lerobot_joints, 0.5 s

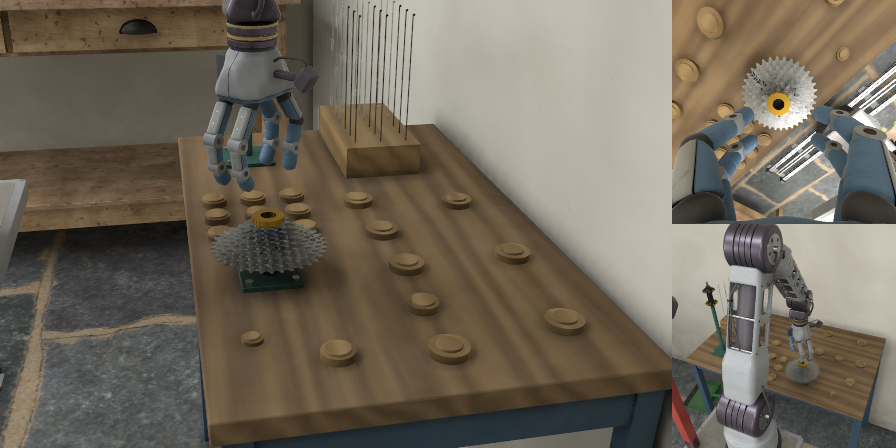R joints -1 14 128 0 37 137, 714 4 156, 0 0 -100, -72 -69 0, 66, tips 19 -41 147, 18 41 146, -18 41 147, -18 -41 147. Torso joints 320. Base. Camera 599 -937 519, 20 88 -42, 98 -22 1
{"j1.pos": -0.6, "j2.pos": 14.2, "j3.pos": 128.3, "j4.pos": -0.1, "j5.pos": 37.2, "j6.pos": 136.9, "grip.pos": 52, "thumb_x.pos": 18.7, "thumb_y.pos": -41.0, "thumb_z.pos": 146.5, "index_x.pos": 18.4, "index_y.pos": 40.6, "index_z.pos": 146.5, "middle_x.pos": -18.4, "middle_y.pos": 40.7, "middle_z.pos": 146.7, "ring_x.pos": -18.4, "ring_y.pos": -40.8, "ring_z.pos": 147.0, "t1.pos": 320.1, "forward.pos": 0.0, "left.pos": 0.0, "turn_left.pos": 0.0}

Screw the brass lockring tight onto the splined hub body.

{"j1.pos": -0.5, "j2.pos": 6.3, "j3.pos": 129.5, "j4.pos": 0.0, "j5.pos": 44.1, "j6.pos": 136.8, "grip.pos": 55, "thumb_x.pos": 18.7, "thumb_y.pos": -41.8, "thumb_z.pos": 146.5, "index_x.pos": 18.4, "index_y.pos": 43.2, "index_z.pos": 146.4, "middle_x.pos": -18.4, "middle_y.pos": 43.3, "middle_z.pos": 146.6, "ring_x.pos": -18.4, "ring_y.pos": -43.3, "ring_z.pos": 146.9, "t1.pos": 320.1, "forward.pos": 0.0, "left.pos": 0.0, "turn_left.pos": 0.0}
